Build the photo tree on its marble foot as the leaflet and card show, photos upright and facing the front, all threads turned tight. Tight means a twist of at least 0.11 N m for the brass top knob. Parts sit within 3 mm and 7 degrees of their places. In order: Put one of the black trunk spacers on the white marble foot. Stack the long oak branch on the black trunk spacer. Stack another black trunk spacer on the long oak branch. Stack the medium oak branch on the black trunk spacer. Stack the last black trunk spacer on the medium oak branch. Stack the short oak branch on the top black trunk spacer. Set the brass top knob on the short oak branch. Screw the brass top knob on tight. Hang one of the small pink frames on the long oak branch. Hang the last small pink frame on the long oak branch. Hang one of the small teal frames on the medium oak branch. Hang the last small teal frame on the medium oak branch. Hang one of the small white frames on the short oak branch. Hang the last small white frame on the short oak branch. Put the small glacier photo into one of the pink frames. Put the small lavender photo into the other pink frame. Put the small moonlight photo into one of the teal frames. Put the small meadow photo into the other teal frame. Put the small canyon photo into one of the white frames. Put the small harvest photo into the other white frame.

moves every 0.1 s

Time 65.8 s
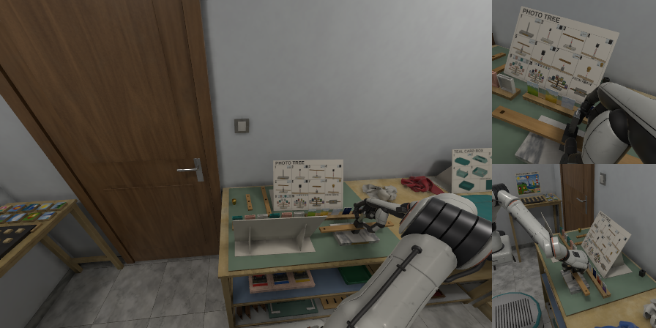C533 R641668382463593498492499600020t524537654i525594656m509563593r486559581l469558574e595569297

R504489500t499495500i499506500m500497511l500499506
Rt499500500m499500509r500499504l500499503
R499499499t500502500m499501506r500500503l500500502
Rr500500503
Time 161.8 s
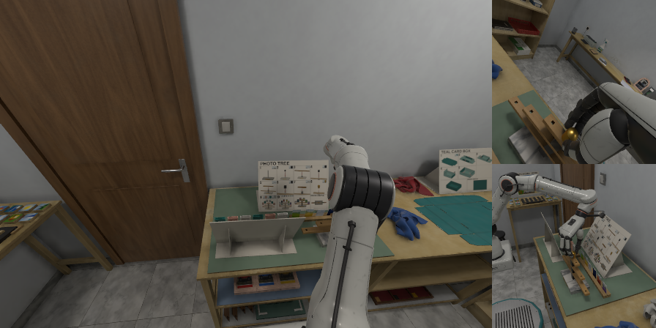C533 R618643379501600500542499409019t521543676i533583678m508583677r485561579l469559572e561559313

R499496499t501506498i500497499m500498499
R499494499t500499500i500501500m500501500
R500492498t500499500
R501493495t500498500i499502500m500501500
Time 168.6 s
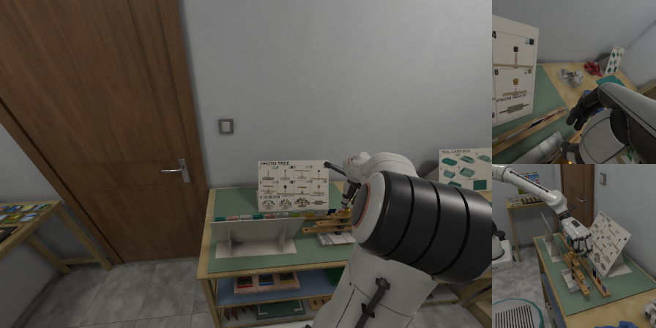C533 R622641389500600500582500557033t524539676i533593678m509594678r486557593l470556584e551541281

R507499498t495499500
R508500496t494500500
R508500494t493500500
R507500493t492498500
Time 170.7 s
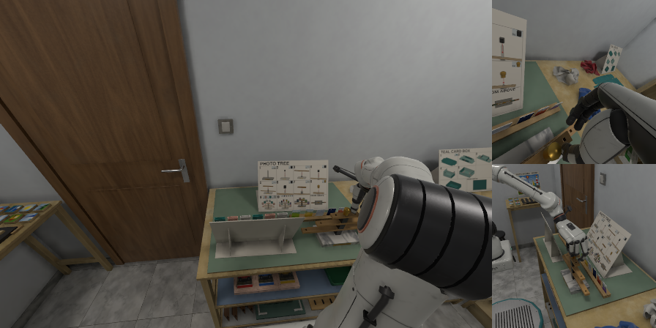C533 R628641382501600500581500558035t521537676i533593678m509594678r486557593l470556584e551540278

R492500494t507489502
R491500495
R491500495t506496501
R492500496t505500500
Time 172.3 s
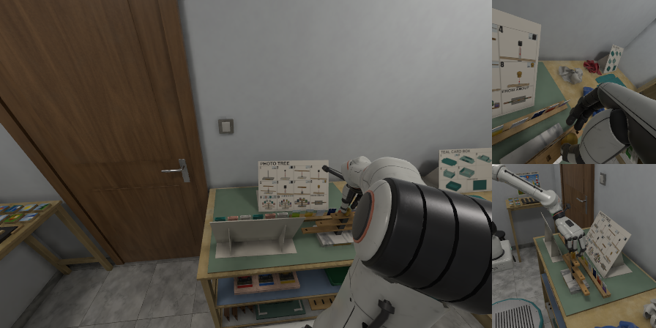C533 R618641383500600499582500557036t521536677i533593678m509594678r486557593l470556584e548539275

R500499507
R501499507t501504499
R502500506
R503500506
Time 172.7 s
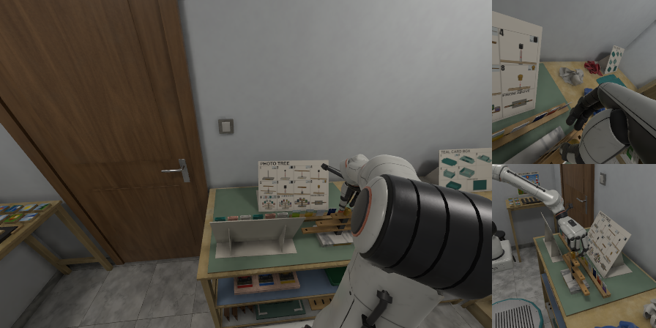C533 R618641386500600499582500557036t523537677i533593678m509594678r486557593l470556584e549540277

R504499505t499504499
R505499505
R506500503
R506500502t498502500
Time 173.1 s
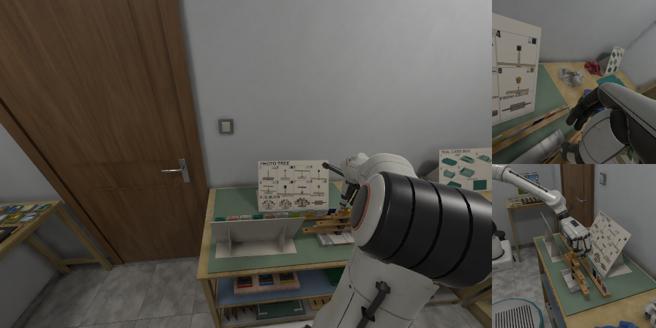C533 R620641388500600499582500557034t523538676i533593678m509594678r486557593l470556584e550541280

R507499501t497502500
R508499500t497501500
R508500499t496501500
R507500497t495500500
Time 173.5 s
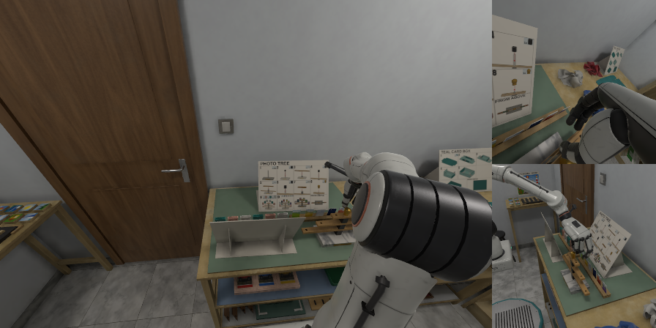C533 R623641389500600500582500557032t524540676i533593678m509594678r486557593l470556584e551541281

R507500495t494499500
R507500494t494497500
R507500493t493495500
R505500493t494493500
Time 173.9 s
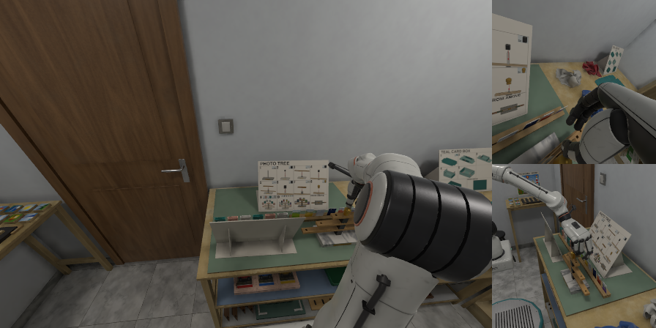C533 R627641388500600500582500557030t521543676i533593678m509594678r486557593l470556584e552541281

R504500492t494492501
R503500491t496491501
R501500492t497490502
Rt499490502
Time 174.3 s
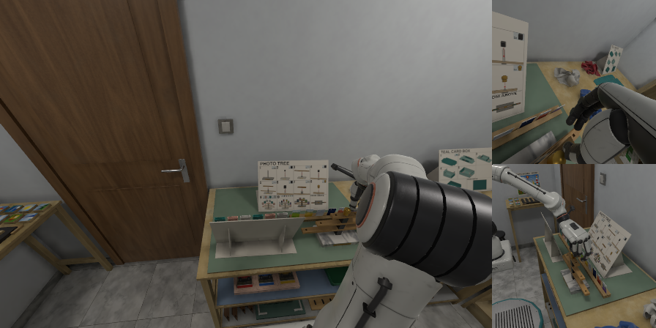C533 R628641385501600500582500557032t517540676i533593678m509594678r486557593l470556584e552541280

Rt500490502
Rt502490501
Rt503490501
R497501498t505489501
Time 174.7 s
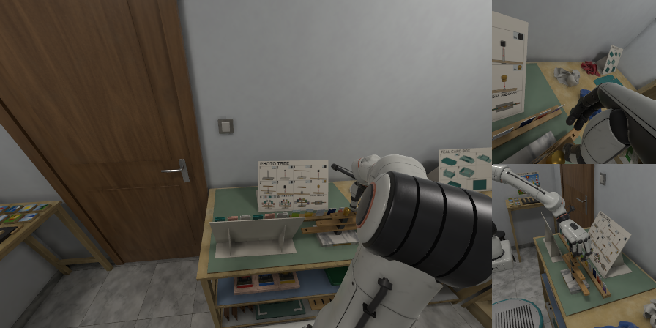C533 R628641385501600500582499558034t517539676i533593678m509594678r486557593l470556584e552541280

R497500495
R497500493t506489502
R496500492t506489502
R495501491t506489502
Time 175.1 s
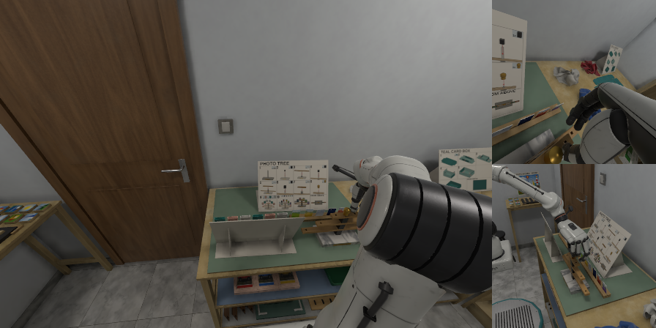C533 R629641383501600500582499558034t519538676i533593678m509594678r486557593l470556584e551541279

R494501491t506489502
R493501492t507490502
R493501493
R492500494t507495501
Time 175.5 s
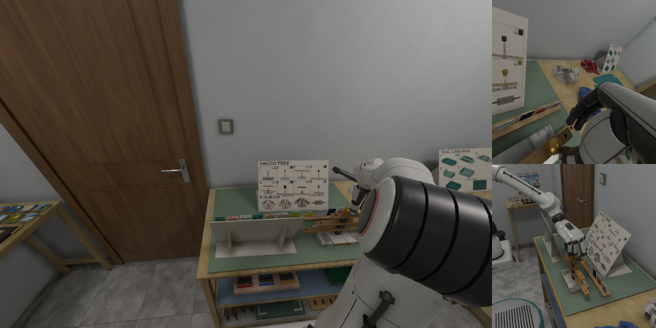C533 R627641380501600500582500558043t521530678i533593678m509594678r486557593l470556584e550540276

R491500495t506499501
R492500497t505502500
R492500498t503504500
R491499498t502505499
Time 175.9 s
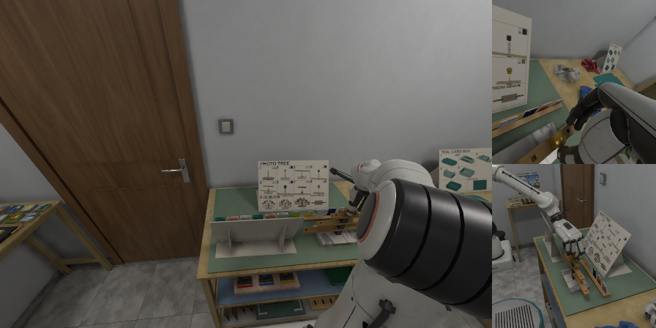C533 R624642378501600500582500558042t524530678i533593678m509594678r486557593l470556584e548539274

R491499499t501505499
R492499501t500505499
R493500502t499505499
R493500502
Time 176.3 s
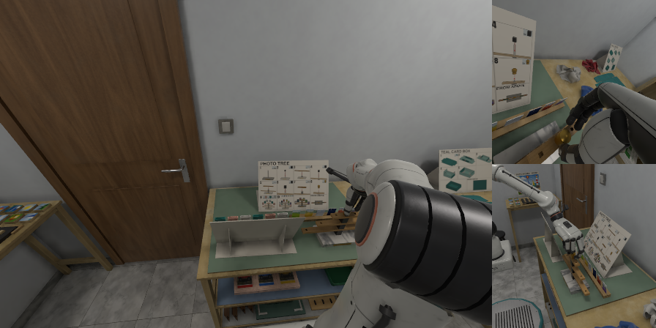C533 R620641379501600500582500557037t523535677i533593678m509594678r486557593l470556584e547539273

R494500504t499504500
R495499504t499503500
R495499502t499503500
R496499499
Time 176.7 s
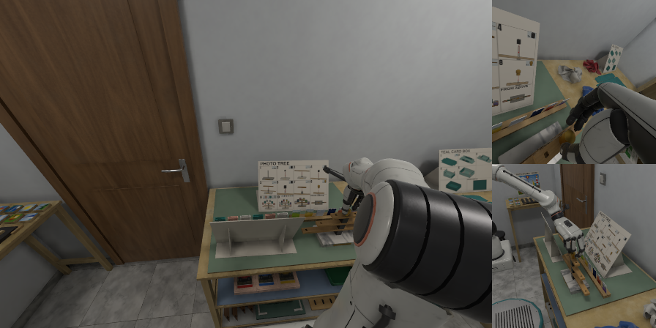C533 R618641380501600500582500558035t522537677i533593678m509594678r486557593l470556584e547539274

R498500498
R499500498t499499500
Rt499500500
Rt499501500
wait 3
R499500500
hold
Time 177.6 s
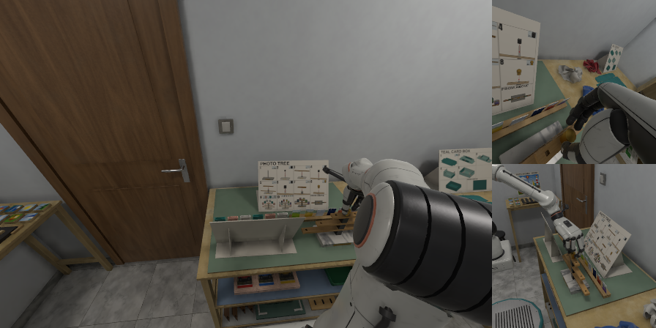C533 R618642380500600500582500557033t521539677i533593678m509594678r486557593l470556584e547539273

hold
hold
R500502498t500506500i500495500m500495500
R499505497
R499504498t500502500i500494500m500495500
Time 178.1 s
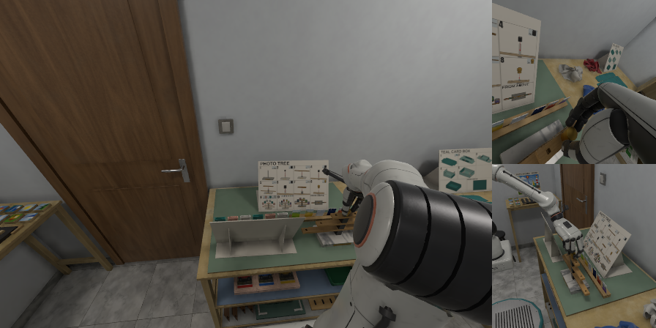C533 R617643379500600500582500557025t521543677i533589678m509589678r486557593l470556584e547539273

Rt500499500i500494500m500495500
Ri500494500m500495500
Ri500497500m500495500
Ri500500499m500495500
Rt501506499i500496499m500499499
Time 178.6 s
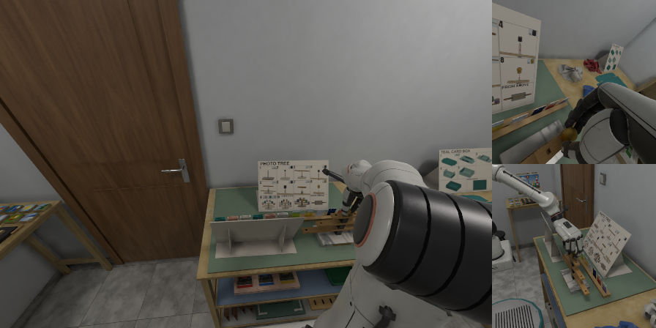C533 R618643380500600500582500558022t521541677i534585678m509584679r486557593l470556584e547539273

Rt501513497i499493498m499496498r500501497l500500497
Rt502519495i498490497m499493496r500500496l501500496
Rt501514496i499492497m499495497r500500496
Rt501513497m500495498r500500496l501501496
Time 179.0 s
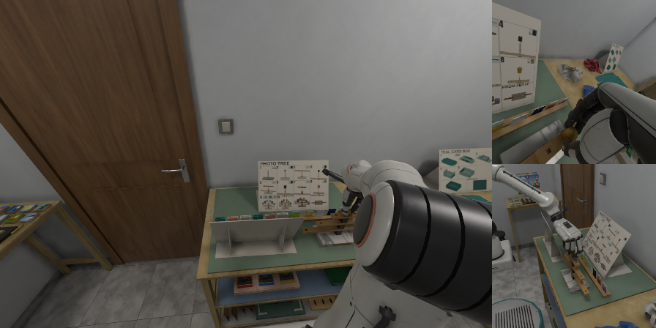C533 R618643379500600500582500557019t521544677i534584678m509584677r486557589l470556581e547539273

R500499499500502500500r500500496
R500499499500511500500i498492498r500501496l501501497
R499500500500522500500t501513496r500501496l500501497
R500499500500526500500r500501496l500501497
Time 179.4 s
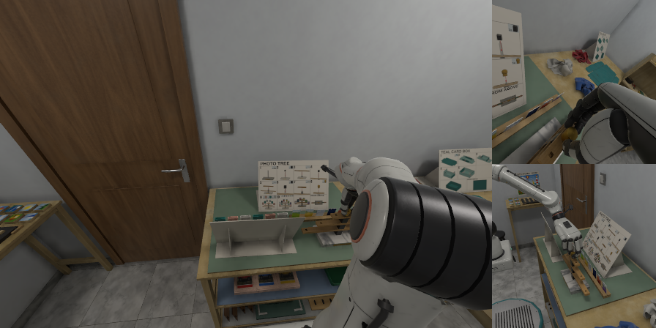C533 R618643379500600500593500538019t520544677i534584678m509584678r486558584l470557576e547539276

R500499499500527499500t503515496i498491497m500494497r499501496l500501497
R500499499499527499500t503517495i498490497r499501497l500501497
R500499500499527500500t503518495m499494497r499502498
R500499500499527500500r500502498l500501498
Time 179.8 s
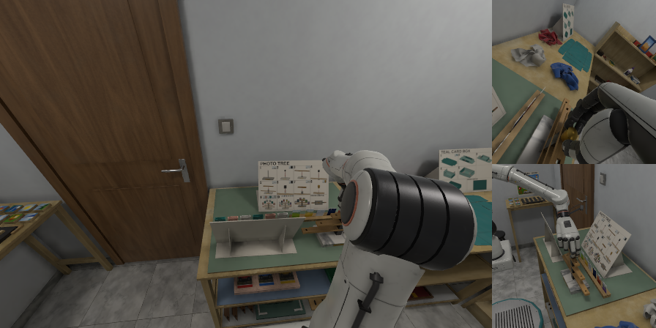C533 R618643379500600501600500496018t520544677i534583678m509583677r486559580l469559573e549542284

R500499499499527500500
R500499499499526500500
R500499499499527500500
R500499499499528500500
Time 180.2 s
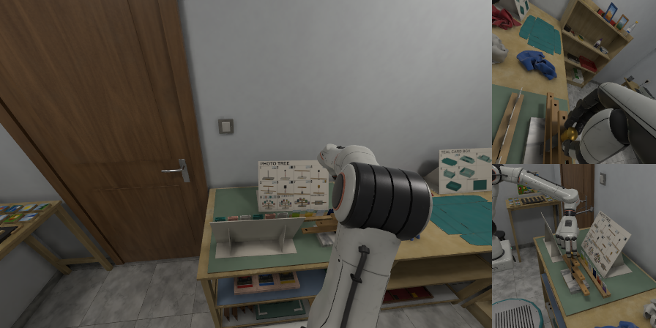C533 R617643379501600500590500457018t520544677i534583678m508583677r486560580l469559572e552546295

R501499499500527500500
R501499499500527500500
R501499499499527500500
R501499499499527501500
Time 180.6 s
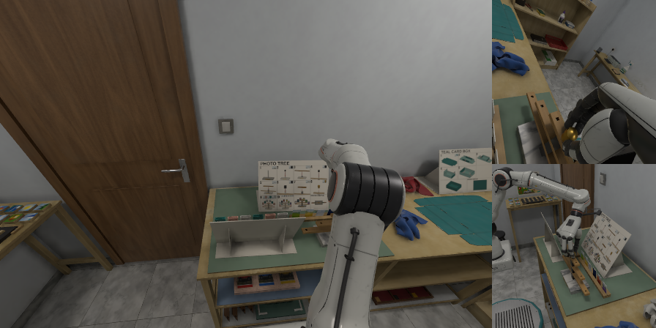C533 R617643379501600500565499424018t520544676i534583678m508583677r486560580l469559572e556553306

R501499499500527501500
R501499499500527500500
R500499499500527500500
R501499499500527501500
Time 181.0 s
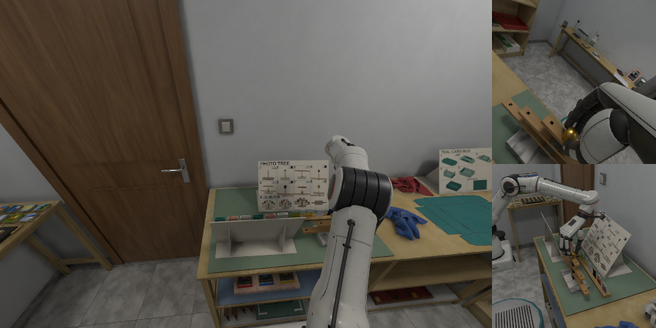C533 R617643379501600500527499404018t520544676i534583678m508583677r486560580l469559572e562561315

R501499498500527501500
R500499498500526500500t505518495i498490496r499501500
R500499499501525500500
R501499499501515501500
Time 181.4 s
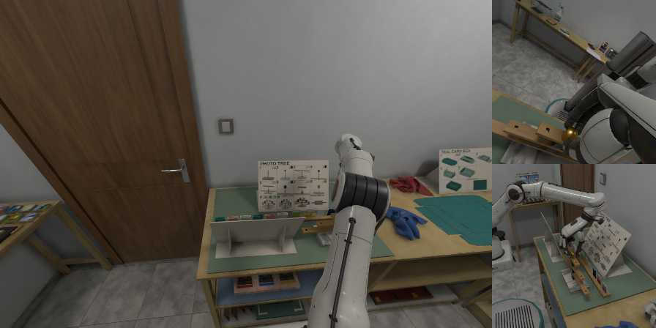C533 R617644379501600500490500400018t520544676i534583678m508583677r485561580l469559572e569569320

R501499498500506501500
hold
hold
R501498498t504514497i498492498m500496499
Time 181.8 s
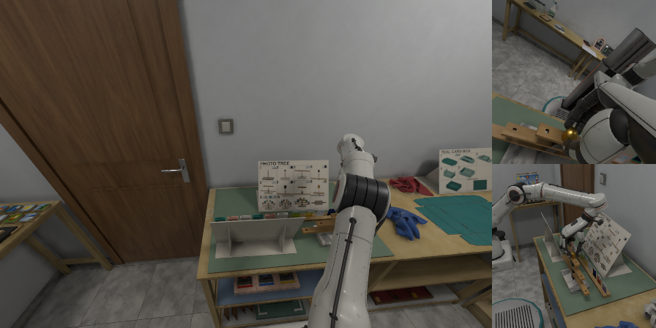C533 R617644379500600499488500401018t520544676i534583678m508583677r485561580l469559572e570570321

R501497498t501505499i499497499m500499499
Rt500499500i500501500m500501500
Rt500499500i500501500m500501500
Rt500499500i500502500m500502500
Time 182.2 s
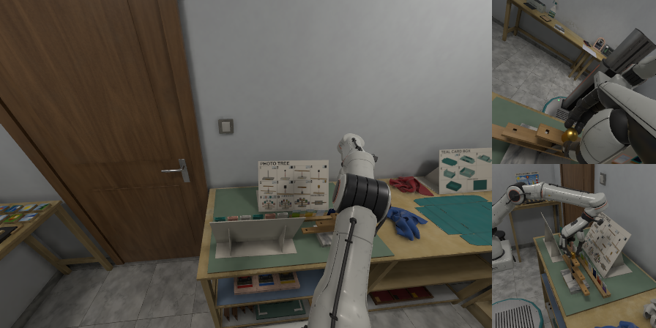C533 R617643379501600499488500401022t519541677i534585678m508585677r485561580l469559572e570570320

Rt501498500i500503500m500502500
Rt501495500i500507500m500507500r500499502l500499502
R499499499500493500500t502495499i500508499m500508500r500498506
R499499499501475501500t501498500i500506500r500498505l501497507
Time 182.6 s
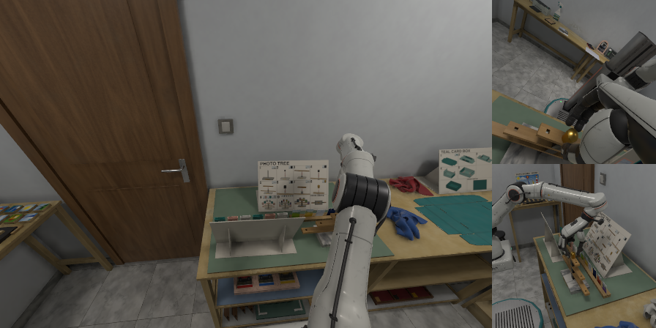C533 R617643379500600500498500400034t521537676i534592678m508592677r486559583l468558574e569570320

R499499498501461501500t501502500m501502501r500498509l501498505
R500498498501454500500l502497505
R500498499501451499500i499500500r500499507l501499506
R499498500500451499500r500500503
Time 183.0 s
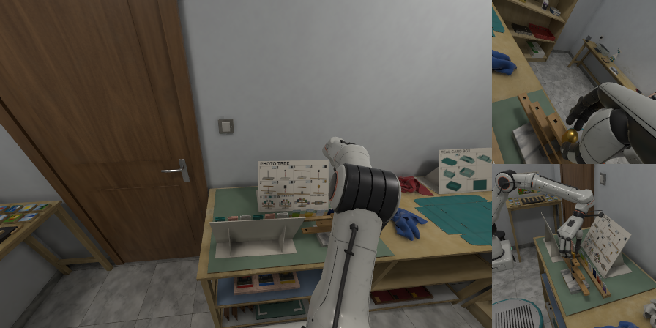C533 R618644379499600500564501423034t521539677i534594678m509593678r486557592l470555582e559556309

R499498499500450499500r500500502l500501504
R499498499501451500500r500500501
R499497499501452500500
R499497499502453499500
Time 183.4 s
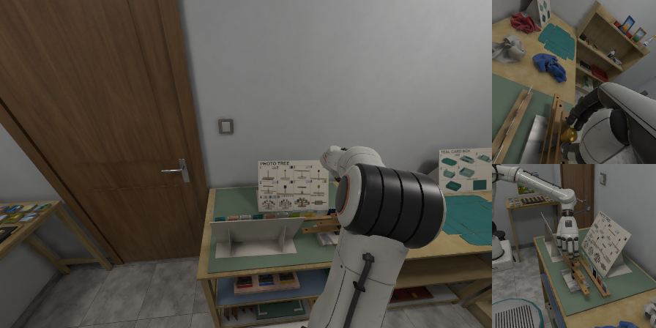C533 R618643379499600499599501486033t521539677i533594678m509593678r486557594l469556585e551544291

R499498498502454500500t500502500i500498500m500498500
R499498498502458500500t500505500i500495500m500494500
R500498499502466499500t500505500i500495500
R499499499502470500500t500505500i500494500m500494500
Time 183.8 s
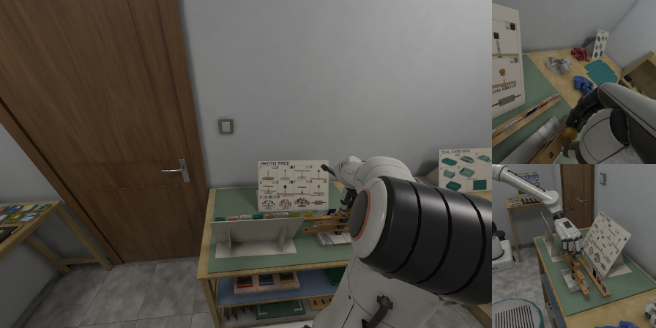C533 R618643379500600499589501545024t522543677i533589678m509588678r486557594l469556585e547540276

R500499499502478500500t500499500i500494500m500494500
R502498499502489500500i500494500m500498500
R501498499t500505499i500498499m500499499
Rt501513497i499496498m500496497r500500497l501500497
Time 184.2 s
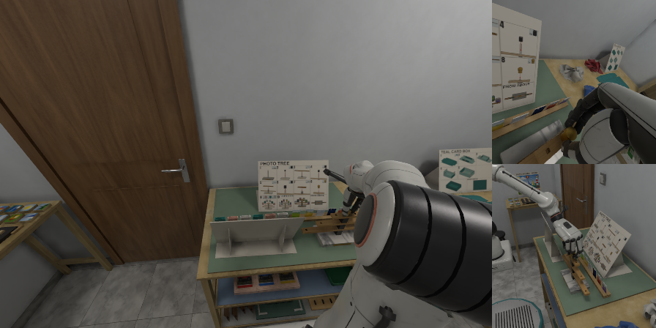C533 R618643379499600500581501558021t522543677i534586678m509585678r486557594l469556585e547539273

Rt501515496i499495497m499495497r500500496l501501496
Rt501511497r500500496
Rt501512497i499494498r500500496l501501496
R500498500500506500500t501515496i499492498m500495498r500500496
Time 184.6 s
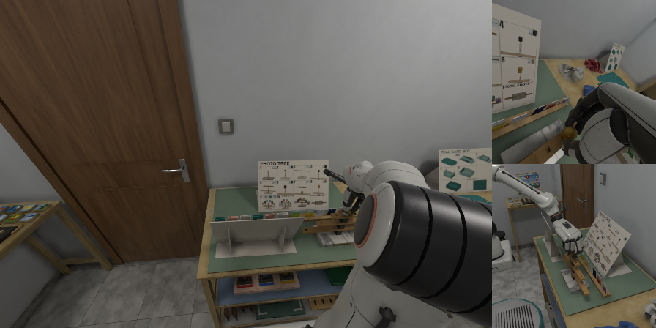C533 R618643379499600500582501557019t522544677i534586678m508583677r486557588l470557579e547539273

R500499499500517500500t501517495m500495498r500501496l501501497
R500499500500525499500i498491497m500494498r500501496l500501497
R500498500500528499500r500501496l500501497
R500498500499528499500r500501496l500501497
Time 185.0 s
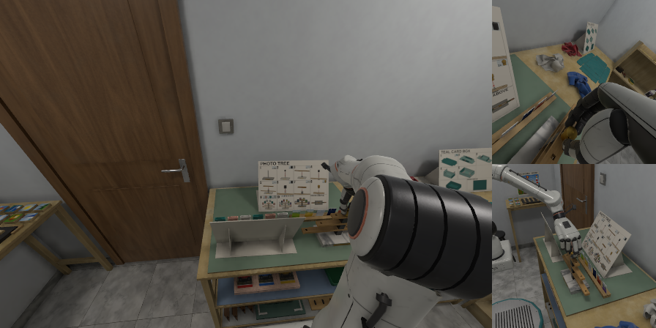C533 R618643379499600501597500523018t521545676i534586678m508582677r486558583l470558575e547540277

R500498500499527499500t502517495m500495498r500501496l500501497
R500498500499527500500
R500498500499527500500r499502498l500501498
R500498500499528500500
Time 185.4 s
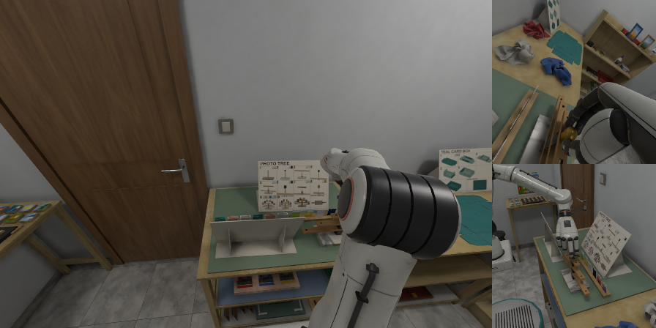C533 R617643379500600501598500482018t521545676i534586678m508583677r486560580l469560573e550543287

R500498500499528500500
R501498500499528500500
R501498500499527500500
R501498500500527500500
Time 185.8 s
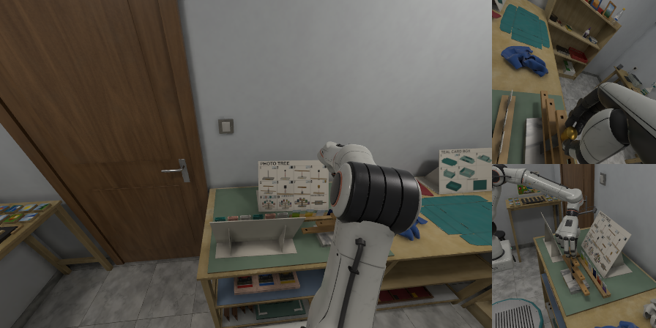C533 R617644379500600501583501444018t520545676i534586678m508583677r486560580l469560572e553548299

R500498499500527500500
R500498499499527500500
R501498500499527500500
R501498499500528500500
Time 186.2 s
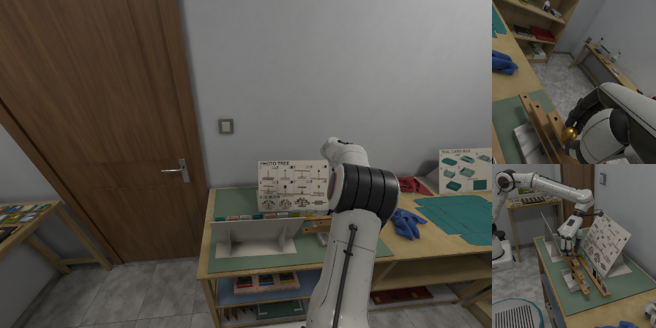C533 R617644379500600500553500415018t520545676i534586678m508583677r486560580l469560572e558555309

R501498499500527500500
R501498499500528501500
R501498499500528501500
R500498499500527500500
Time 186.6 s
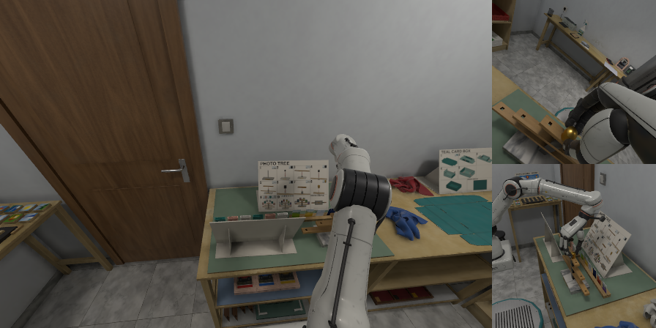C533 R617644379500600500513500401018t520545676i534586678m508583677r486560580l469560572e565564317

R500498499500527500500t504517495r500501499
R501498499500521500500
R501498499500510500500
hold
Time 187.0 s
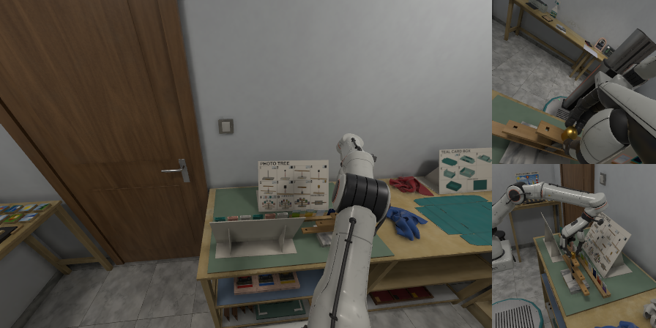C533 R617644379500600500489500401018t520545676i534586678m508583677r486561579l469560572e570570320

R500498499
hold
Rt502508498i499495499m500497499
R500497498t499500500i500499500m500499500
R500496498t500499500i500501500m500501500
Rt500499500i500502500m500502500
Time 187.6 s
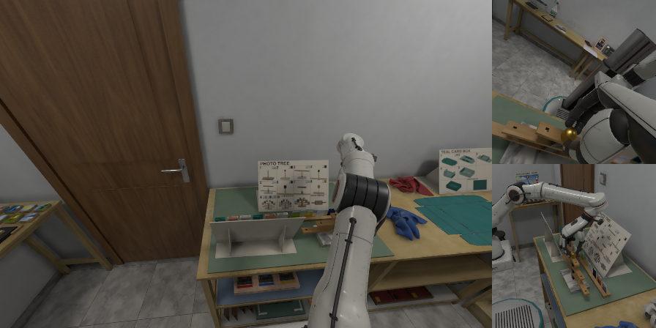C533 R617643379500600500489500401021t519544677i534587678m508584678r486561579l469560572e570570320

Rt501499500i500502500m500502500
R500499499t501498500i500503500m500503500
Rt501495500i500505500m500508500r500498505l501498504
R499500499500498501500t501496500m500508500l500499505
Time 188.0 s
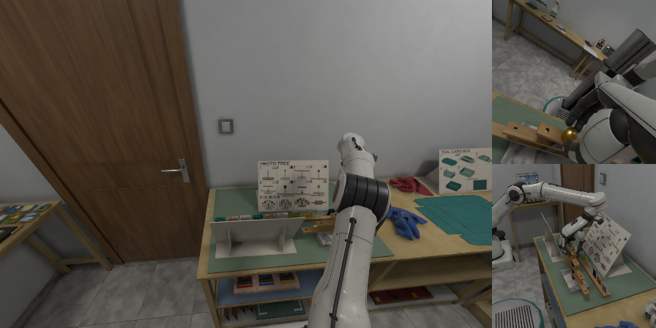C533 R617643379500600500489500401030t520540677i534592678m509591678r486559582l469559574e570570320

R500500498500483501500t501498500m500505500r500498510l500498505
R500500498500465500500r500499507l501497505
R499499499501455499500r500500505l501497505
R499498499501452499500r500500503l500500504
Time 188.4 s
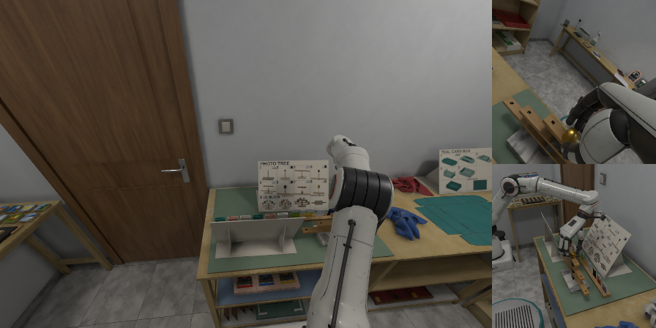C533 R618644379499600500542500409033t521539677i534593678m509594678r486558590l469555581e563561315

R499497499501450500500r500500503l501500502
R499497499501450500500l501500503
R499498500501451499500r500499502
R499498499501453499500
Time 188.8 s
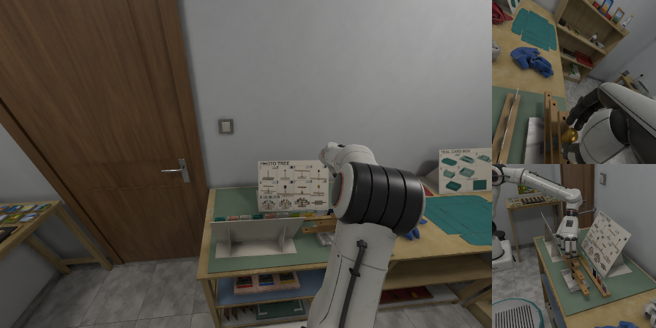C533 R618644380499600499593501463033t521539677i534593678m509594678r486557593l470556584e553547298

R499498499501453499500
R499498499502452499500
R499498498502457500500t500505500i500494500m500495500
R499498498502464500500
